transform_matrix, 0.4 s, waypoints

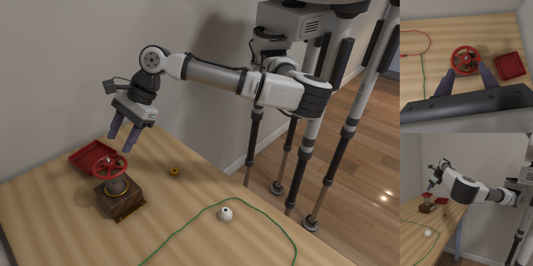R 814 120 1065, 57 6 -82, 33 -93 16, 52. Base. Camera 876 679 1502, -36 -69 -62, -88 47 -2
matrix: 0.752 0.328 0.571 0.814 0.362 -0.930 0.058 0.120 0.551 0.163 -0.819 1.065; gripper: 0.052
base: 0.000 0.000 0.000

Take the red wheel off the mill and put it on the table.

matrix: 0.761 0.100 0.641 0.830 0.078 -0.995 0.062 0.121 0.644 0.003 -0.765 1.060
